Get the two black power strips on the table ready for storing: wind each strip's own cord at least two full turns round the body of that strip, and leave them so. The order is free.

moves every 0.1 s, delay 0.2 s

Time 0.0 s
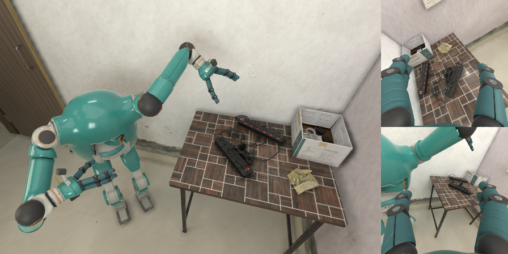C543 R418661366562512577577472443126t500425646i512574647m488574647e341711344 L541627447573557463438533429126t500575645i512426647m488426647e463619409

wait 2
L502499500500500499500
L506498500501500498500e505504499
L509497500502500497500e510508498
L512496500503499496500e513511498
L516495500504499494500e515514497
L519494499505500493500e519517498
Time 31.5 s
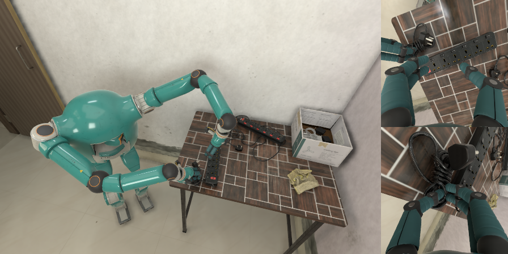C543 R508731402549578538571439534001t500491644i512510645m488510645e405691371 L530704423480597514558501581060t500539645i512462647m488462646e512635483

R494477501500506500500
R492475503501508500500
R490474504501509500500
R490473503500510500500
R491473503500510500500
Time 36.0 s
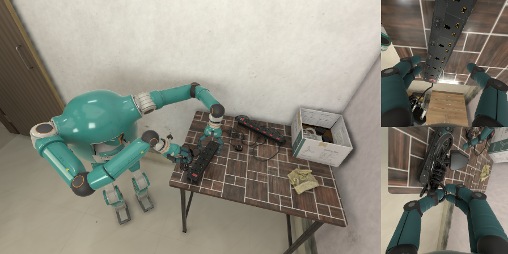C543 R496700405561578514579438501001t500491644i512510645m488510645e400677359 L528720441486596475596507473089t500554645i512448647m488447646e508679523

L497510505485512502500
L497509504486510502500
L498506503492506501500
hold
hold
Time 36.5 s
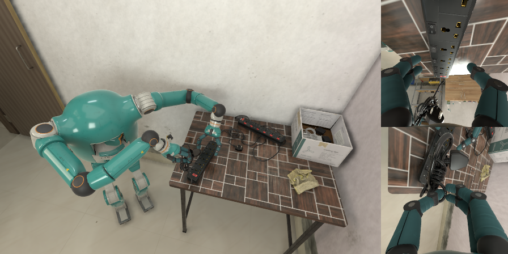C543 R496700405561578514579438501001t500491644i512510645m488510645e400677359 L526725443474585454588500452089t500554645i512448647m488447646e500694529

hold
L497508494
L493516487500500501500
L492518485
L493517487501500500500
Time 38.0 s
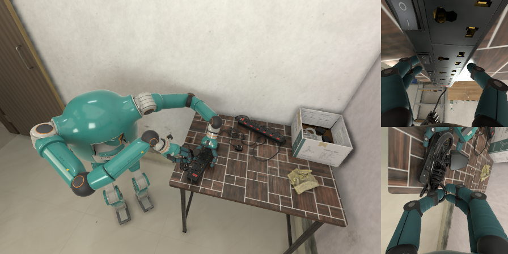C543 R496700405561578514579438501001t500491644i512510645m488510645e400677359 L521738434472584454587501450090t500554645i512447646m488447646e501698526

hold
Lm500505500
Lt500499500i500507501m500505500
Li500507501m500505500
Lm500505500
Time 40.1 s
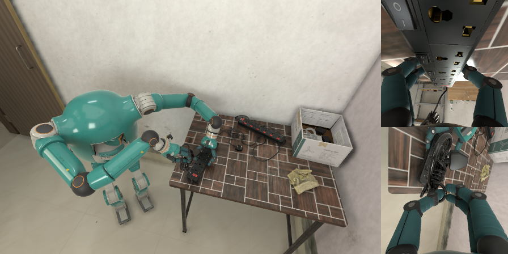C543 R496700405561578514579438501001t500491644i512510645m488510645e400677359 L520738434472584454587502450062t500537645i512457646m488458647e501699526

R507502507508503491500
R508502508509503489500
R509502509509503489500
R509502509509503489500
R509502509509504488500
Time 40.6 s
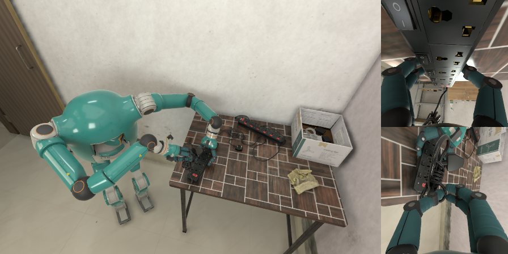C543 R499700408571567519570429491001t500491644i512510645m488510645e398683359 L520738434472584454587502450062t500537645i512457646m488458647e501699526

R509502506509504488500
R510502504509503488500
R512502500509503488500
R513502498510503488500i500487493m500486493
R514502497510503489500e494522509
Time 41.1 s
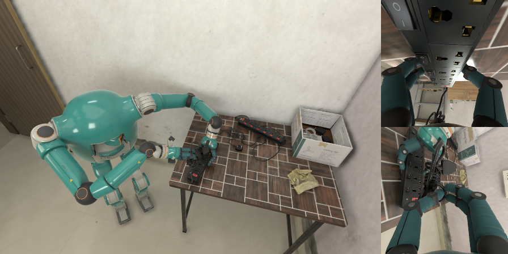C543 R505701412585547524552418474001t500491644i512509645m488509645e395697361 L520738434472584454587502450062t500537645i512457646m488458647e501699526

R515502496509503489500e495521511
R514502495509504488500e495523514
R513502494509504488500i500487493e495524516
R513500490509503488500
R512499485509503488500
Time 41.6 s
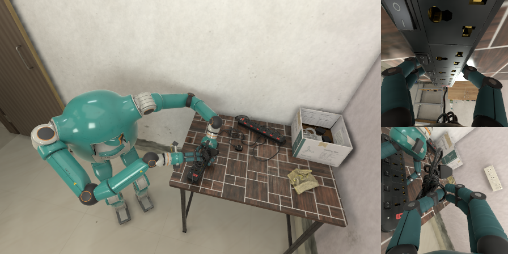C543 R512702410594523524532415457001t500491644i512509645m488509645e392710367 L520738434472584454587502450062t500537645i512457646m488458647e501698526

R511497480509504489500
R510496478510503489500
R509496476509503488500i500487492
R509496475509504488500
R510496477509504489500
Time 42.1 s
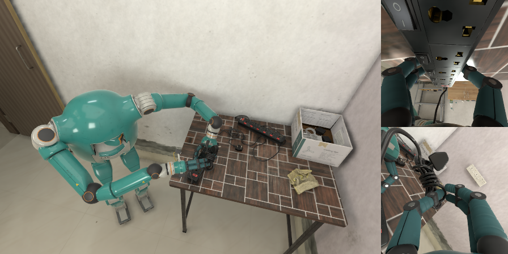C543 R518699400598498520511420442001t500491644i512508645m488509645e390717373 L520738434472584454587502450062t500537645i512457646m488458647e501698526

R509496479509503490500
R506497486506502493500i500486492
hold
hold
hold
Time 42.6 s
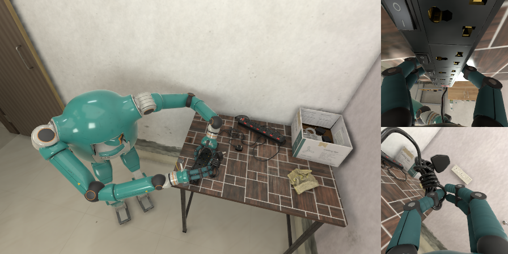C543 R522697390597479514495428431000t500491644i512508644m488509645e392718375 L520738434472584454587502450062t500537645i512457646m488458647e501698526

hold
R484500492 L504502501499502499500
R468499483 L506502501499505499500
R462500478 L507502500500506498500
R464500479 L508502501500506498500
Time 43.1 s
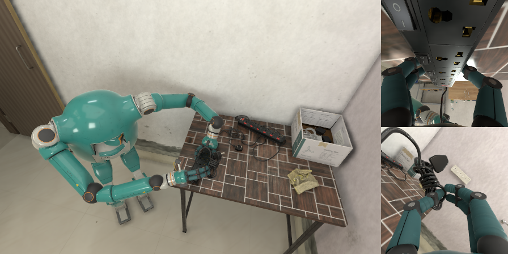C543 R517697387597480514494428431000t500491644i512508644m488509645e389720374 L521738434470584454586502449062t500537645i512457646m488458647e501698525

R464500480 L508502502499506499500
R463500480 L508502502499506499500
R464501480499500500500 L507502501499506499500
R465503481498501501500 L507502501500506499500
R465506482497501502500 L508502501500506498500
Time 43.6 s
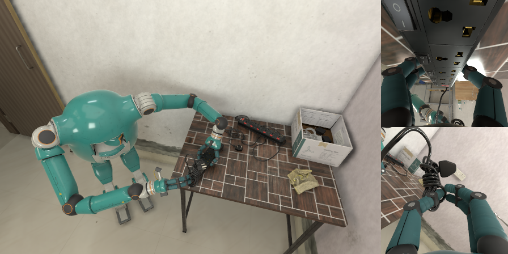C543 R496697376597480513495428431000t500491644i512508644m488509645e369726363 L524738435466584457580502439062t500537645i512457646m488458647e504697522

R465510483495502503500 L508502501499506498500
R465514485493503504500 L508502501499506499500
R466516486492503505500 L508502502499506499500
R466517486492504506500 L508502502499507499500
R465518486491504506500 L507502501500506499500
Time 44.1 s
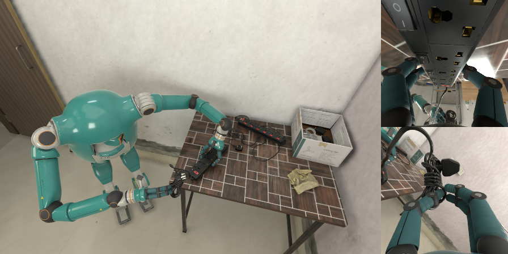C543 R476703367599487511497421439000t500491644i512508644m488509645e348726356 L528738435461584461573502431062t500537645i512457646m488458647e507696518

R466518486491504506500 L507501501500506499500
R466518486491504506500 L507501501499506499500
R466518487491504506500 L505501501
R465518486491504506500
R465518486491504506500
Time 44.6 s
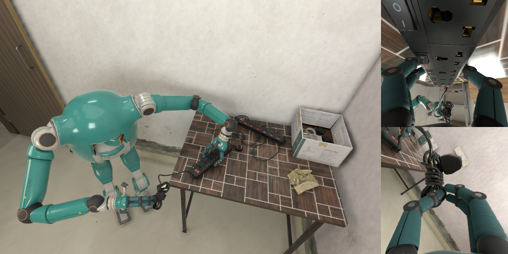C543 R457713360600501504502412453000t500491644i512508644m488509645e327724354 L531738435457584466565502424062t500537645i512458646m488459647e510695514

R465518486491504506500
R466518487492504506500
R466518487492504506500
R465518486491504506500
R468516487492504506500
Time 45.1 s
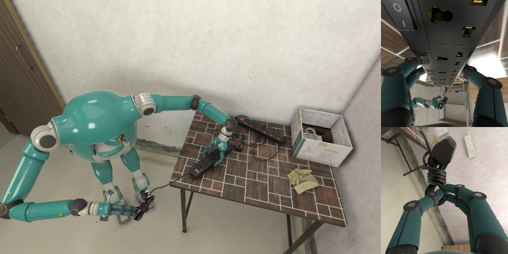C543 R437723353599512495510406467000t500491644i512508644m488509645e307718357 L531738435457584466565502424062t500537645i512458646m488459647e510695513

R481510492495502504500
R493504496
hold
L502501501
hold
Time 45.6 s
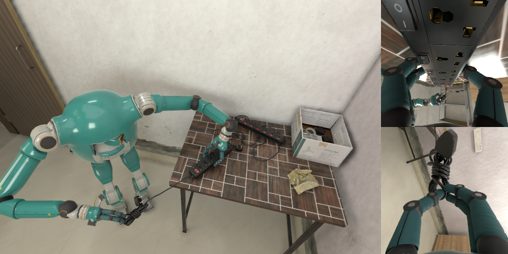C543 R427729348598518490516404476000t500491644i512508644m488509645e295713360 L531738435457584466564502424062t500537645i512458646m488459647e510695513

hold
R495500495
R490499490
R488498488
R488498488
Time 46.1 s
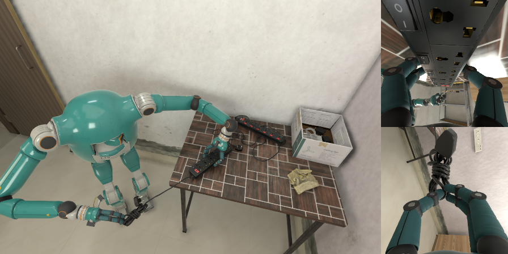C543 R425729347598518490516404476000t500491644i512508644m488509645e295712360 L531738435457584466564502423062t500537645i512458646m488459647e510695513

R488499488500501500500
R488499487m500488493
R487498486
R487498487m500488493
R491500491m500489493
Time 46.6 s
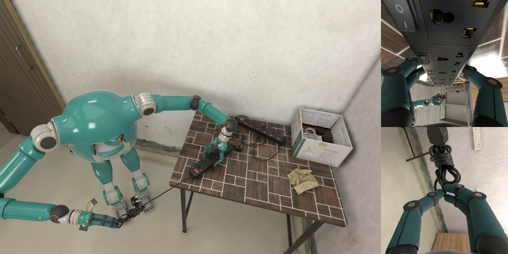C543 R420728342598518490515404476000t500491645i512507643m488506643e290706359 L530738435457584466564502423062t500537645i512458646m488459647e510695513

hold
hold
hold
hold
hold
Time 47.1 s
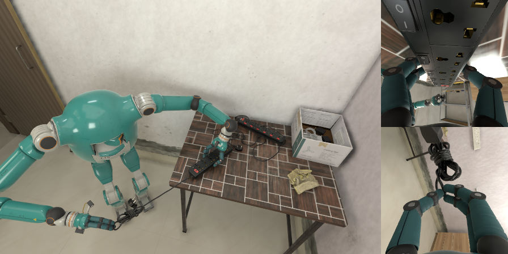C543 R417727340598518490515404476000t500490645i512506643m488505643e288702359 L530738435457584466564502423062t500537645i512458646m488459647e510695513

R494500493502501495500
R489500489503501490500
R487501487503500488500
R487500486503500487500
R487501487504501487500e497515513
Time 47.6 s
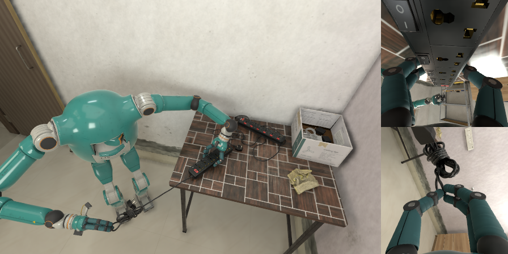C543 R415727339599509490506404474000t500490645i512506643m488505642e287704361 L530738435457584466564501423062t500537645i512458646m488459647e510695513

R486501487504501487500e498516513
R489501491503500487500
R492500491503500487500 L501501501499500499500
R492500491503500487500
R492500492503500488500
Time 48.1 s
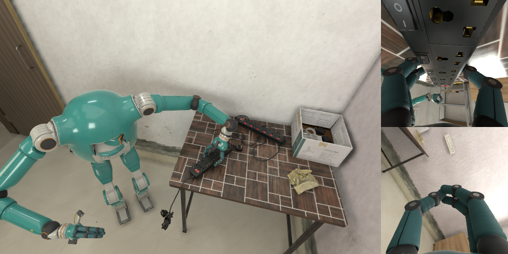C543 R409727333598485490483407468000t500495643i512501640m488500639e286711367 L531738435458584466565502424062t500537645i512458646m488459647e510695513

R495500496502500493500
hold
hold
hold
hold
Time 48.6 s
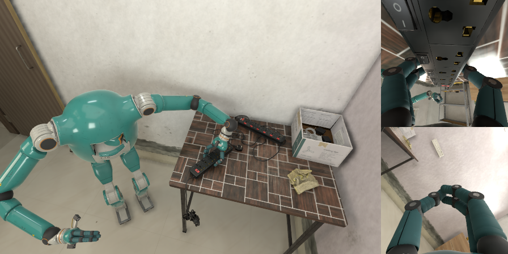C543 R406726330595472489470411465000t500495643i512501640m488500639e288716369 L531738435458584466565501424062t500537645i512458646m488459647e510695514

hold
hold
hold
hold
hold
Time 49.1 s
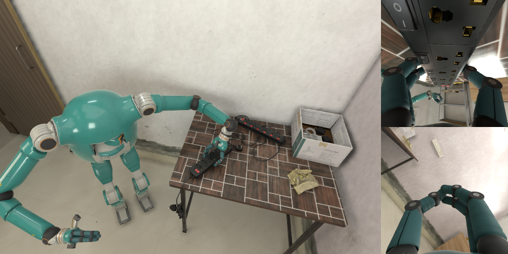C543 R406726330595472489470411465000t500495643i512501640m488500639e288716369 L531738435458584466565501424062t500537645i512458646m488459647e510695514

hold
hold
hold
hold
hold
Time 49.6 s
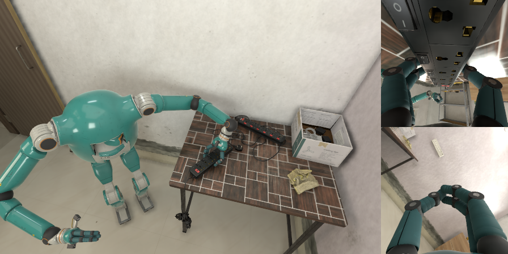C543 R406726330596472489470411465000t500495643i512501640m488500639e288716369 L531738435458584466565501424062t500537645i512458646m488459647e510695514

hold
hold
hold
hold
hold
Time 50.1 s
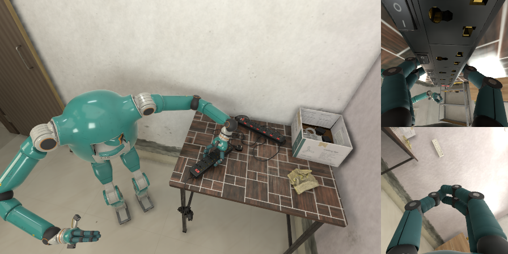C543 R406726330596472489470411465000t500495643i512501640m488500639e288716369 L531738435458584466565501424062t500537645i512458646m488459647e510695514

hold
hold
hold
hold
hold
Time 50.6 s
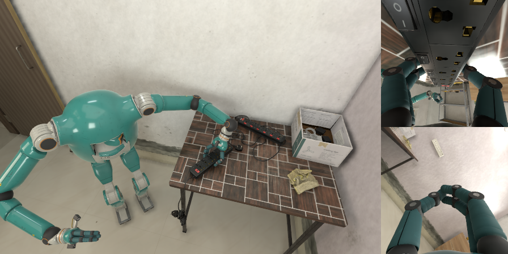C543 R406726330596472489470411465000t500495643i512501640m488500639e288716369 L531738435458584466565501424062t500537645i512458646m488459647e510695514

hold
hold
hold
hold
hold
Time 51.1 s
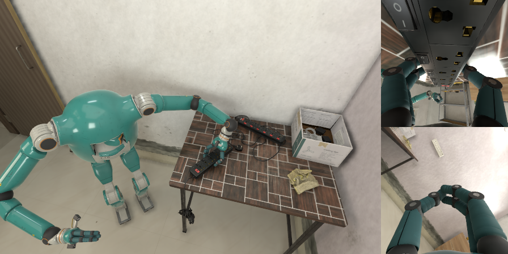C543 R406726330596472489470411465000t500495643i512501640m488500639e288716369 L531738435458584466565501424062t500537645i512458646m488459647e510695514

hold
hold
hold
hold
hold
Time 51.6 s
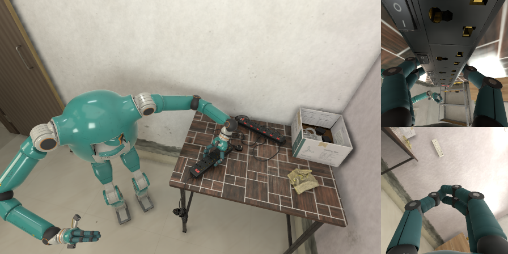C543 R406726330596472489470411465000t500495643i512501640m488500639e288716369 L531738435458584466565501424062t500537645i512458646m488459647e510695514

hold
hold
hold
hold
hold
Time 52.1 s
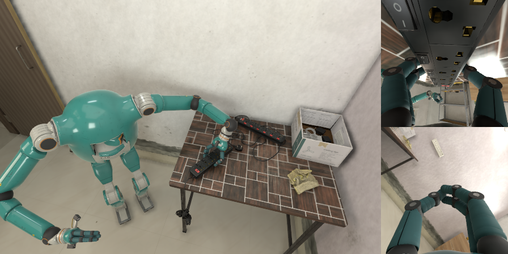C543 R406726330596472489470411465000t500495643i512501640m488500639e288716369 L531738435458584466565501424062t500537645i512458646m488459647e510695514

hold
hold
Lt500471492i500519497m500533492
hold
hold
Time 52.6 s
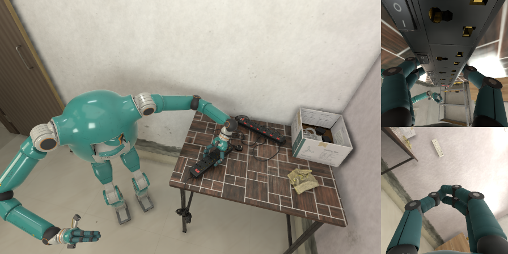C543 R406726330596472489470411465000t500495643i512501640m488500639e288716369 L531738435458584466565501424062t500537645i512458646m488459647e510695514

hold
hold
hold
hold
hold
